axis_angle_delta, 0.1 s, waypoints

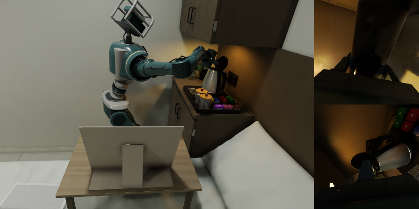R 561 -256 1188, 88 24 -41, -39 -12 -91, 0. L 803 160 1038, 100 -9 0, 9 100 1, 78. Base. Camera -287 -1289 1494, 35 82 -45, 93 -36 7

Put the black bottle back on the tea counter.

right position: 1.2 0.4 -0.6; rotation: -0.60 0.78 -0.15 0.3; gripper: 0.1
left position: -0.2 -0.1 -0.1; rotation: 0.02 0.20 -0.98 0.4; gripper: 10.2
base: 0.0 0.0 0.0
